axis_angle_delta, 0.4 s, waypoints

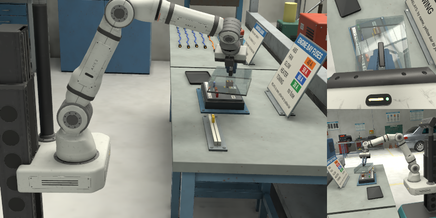R 632 128 151, 19 61 -77, 96 -28 1, 13. Base. Camera 312 -1574 607, 4 94 -34, 100 -3 3

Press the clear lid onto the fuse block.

position: -1.8 5.9 -1.6; rotation: 0.04 0.01 1.00 13.4; gripper: 0.0
base: 0.0 0.0 0.0
